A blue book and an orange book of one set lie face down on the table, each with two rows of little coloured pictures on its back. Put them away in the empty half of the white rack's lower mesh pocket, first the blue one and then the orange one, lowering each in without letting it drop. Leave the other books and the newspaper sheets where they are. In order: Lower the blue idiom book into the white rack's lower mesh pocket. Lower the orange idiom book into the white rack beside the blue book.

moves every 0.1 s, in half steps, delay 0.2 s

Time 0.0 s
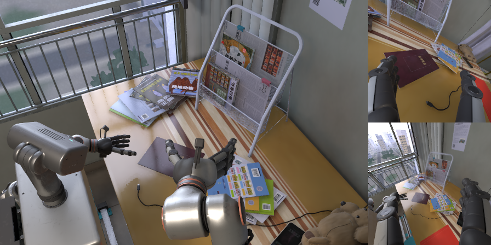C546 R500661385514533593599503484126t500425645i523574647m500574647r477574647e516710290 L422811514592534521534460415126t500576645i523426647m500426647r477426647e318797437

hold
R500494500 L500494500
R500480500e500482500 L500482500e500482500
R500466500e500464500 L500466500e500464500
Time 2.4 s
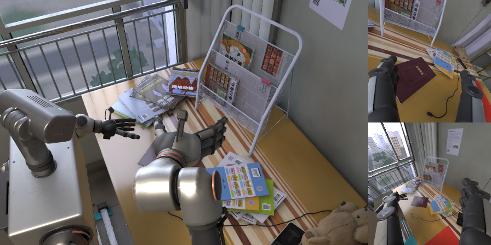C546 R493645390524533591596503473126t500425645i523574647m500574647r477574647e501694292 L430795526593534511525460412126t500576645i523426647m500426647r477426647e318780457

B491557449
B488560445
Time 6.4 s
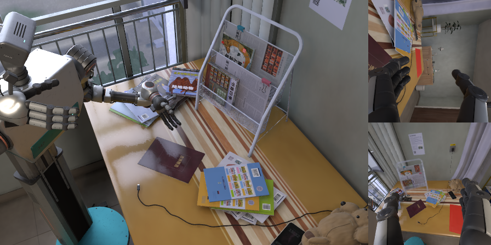C546 R416645414581533549551503414126t500425645i523574647m500574647r477574647e352694341 L473803547552507415495401489087t500557646i523452647m500452647r477452647e359789589

L518518478462516562500t500490500i500512500m500512500r500512500
L518518478466516564500t500490500i500512500m500512500r500512500
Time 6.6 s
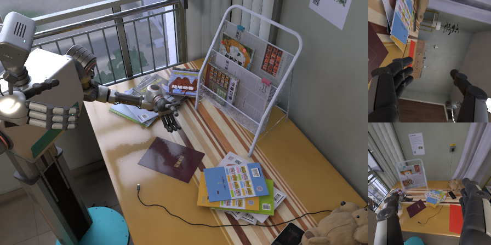C546 R416645414581533549551503414126t500425645i523574647m500574647r477574647e352694341 L475805544546502411517402507076t500553645i523459647m500459647r477459647e365789591

L518518478470516566500t500490500i500512500m500512500r500512500
L518518478474516568500t500490500i500511500m500511500r500511500
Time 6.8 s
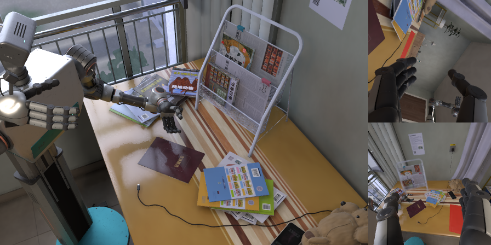C546 R416645414581533549551503414126t500425645i523574647m500574647r477574647e352694341 L477807542540499409541411519064t500548645i523466647m500466647r477466647e371789594

L518516478480514572500t500489500i500506500m500506500r500506500
L518516478484514573500t500488500i500505500m500505500r500505500
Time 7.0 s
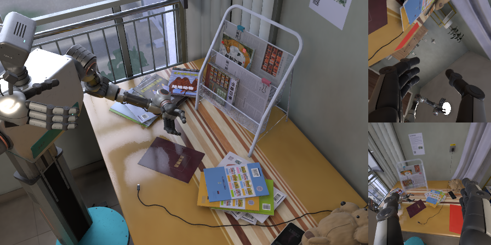C546 R416645414581533549551503414126t500425645i523574647m500574647r477574647e352694341 L479809539535499406564427525051t500542645i523473647m500473647r477473647e377788597

L518516478488512573500t500488500
L518516478494508573500i500501500m500501500r500501500
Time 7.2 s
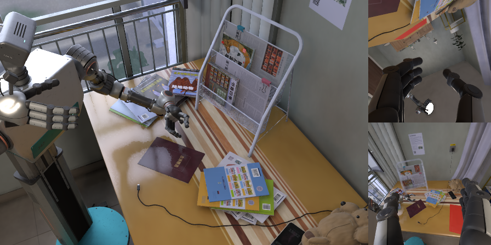C546 R416645414581533549551503414126t500425645i523574647m500574647r477574647e352694341 L481811536530501404583450525042t500536645i523477647m500477647r477477647e383787600

L517516477498506575500t500492498i500505499m500505499r500505499
L517516479502502577500t500497500i500500499m500500499r500500499
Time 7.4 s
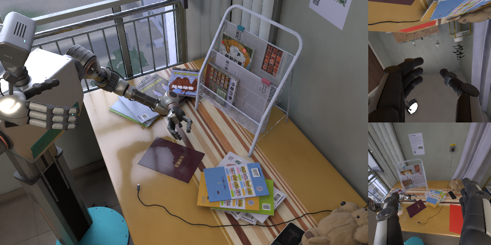C546 R416645414581533549551503414126t500425645i523574647m500574647r477574647e352694341 L483813534525504403594476523033t500530645i523479647m500479647r477479647e389784603

L518514478506498576500t500496499i500501499m500501499r500501499
L517514477512492574500t500488496i500505498m500505498r500505498
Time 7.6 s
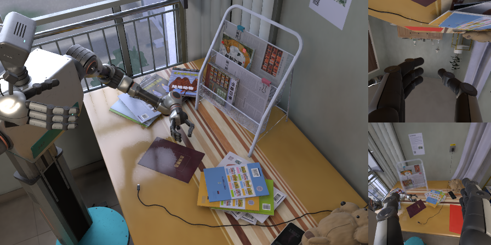C546 R416645414581533549551503414126t500425645i523574647m500574647r477574647e352694341 L485815531521510403598504521028t500526645i523480647m500480647r477480647e395781606

L517514477514486573500t500498500i500499500m500499500r500499500
L516514478515478572500t500496499i500501500m500501500r500501500
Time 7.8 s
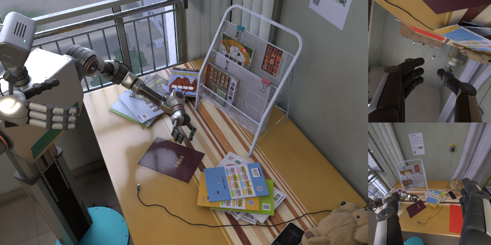C546 R416645414581533549551503414126t500425645i523574647m500574647r477574647e352694341 L487817529518519403592531523026t500524645i523480646m500480646r477480646e401777609

L516512478517472568500t500503502i500496501m500496501r500496501
L514514479519464564500
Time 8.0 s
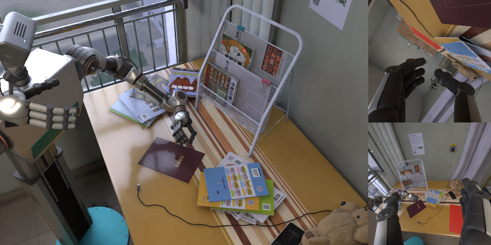C546 R416645414581533549551503414126t500425645i523574647m500574647r477574647e352694341 L489819526517529406578554531020t500520643i523482645m500482645r477482645e407772612

L514512479518458559500i500498501
L511512479516454553500
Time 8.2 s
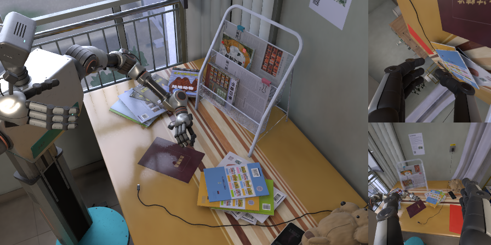C546 R416645414581533549551503414126t500425645i523574647m500574647r477574647e352694341 L490821524519540411558569544022t500521644i523481646m500481646r477481646e412766615

L511510479514452545500t500501500
L509508483513456536500
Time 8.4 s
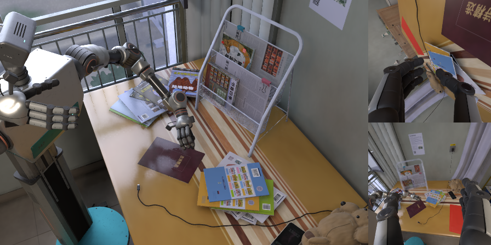C546 R416645415581533549551503414126t500425645i523574647m500574647r477574647e352694341 L492822521524551417534576556025t500522645i523479646m500479646r477479646e418759618

L507508487509462528500
L505506491505468519500
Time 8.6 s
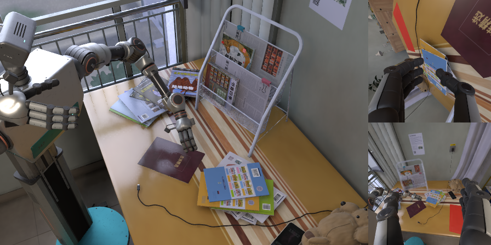C546 R416645414581533549551503414126t500425645i523574647m500574647r477574647e352694341 L493824519529559425511576564026t500522645i523479647m500479646r477479646e426752618

L504506495504474515500
L502506493502474516500
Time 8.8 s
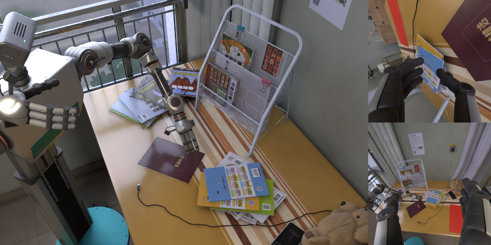C546 R416645414581533549551503414126t500425645i523574647m500574647r477574647e352694341 L494824518534564431495574567026t500523645i523479647m500479646r477479646e433745617

L502506493502472516500
L504508492502466516500
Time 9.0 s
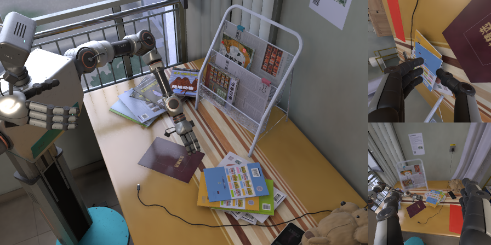C546 R416645414581533549551503414126t500425645i523574647m500574647r477574647e352694341 L495825517537567435484573566026t500523645i523479647m500479646r477479646e438740616

L507510487504450518500
L506512485505446519500
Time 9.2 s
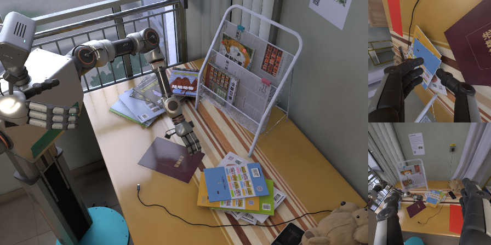C546 R416645415581533549551503414126t500425645i523574647m500574647r477574647e352694341 L496825516540569440472572564026t500523645i523479647m500479646r477479646e444736613

L501512489505456516500
L499508493503472510500
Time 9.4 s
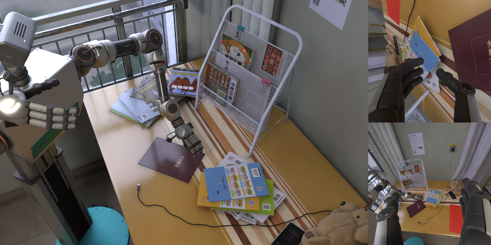C546 R416645415581533549551503414126t500425645i523574647m500574647r477574647e352694341 L497826515547573449455569557026t500523645i523479647m500479646r477479646e448734610

L499504496501486504500
hold
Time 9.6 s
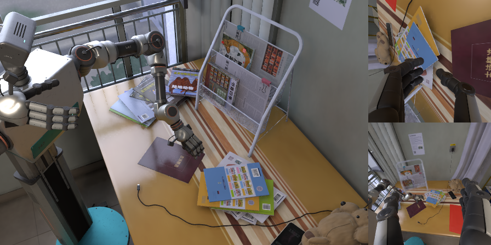C546 R416645414581533549551503414126t500425645i523574647m500574647r477574647e352694341 L497827514549576458443565550026t500523645i523479647m500479646r477479646e451735607

hold
hold
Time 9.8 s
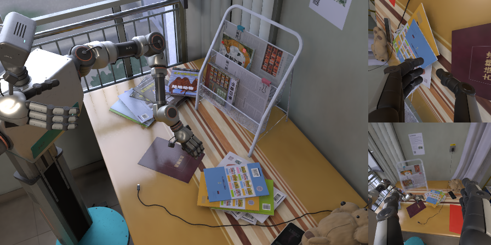C546 R416645414581533549551503414126t500425645i523574647m500574647r477574647e352694341 L497828514550577460440564548026t500523645i523479647m500479646r477479646e451736606

L508516497496502495500
L515532496493502491500
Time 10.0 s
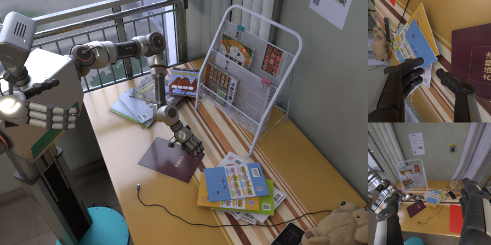C546 R416645415581533549551503414126t500425645i523574647m500574647r477574647e352694341 L497828514550577460440564548026t500523645i523479647m500479646r477479646e451736606

L522550496489500486500
L526564495485500481500
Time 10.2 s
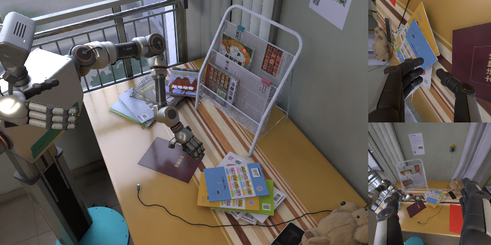C546 R416645414581533549551503414126t500425645i523574647m500574647r477574647e352694341 L498830513552575458442567547026t500523645i523479647m500479646r477479646e451738605

L526568495484500482500
L526562495486500485500
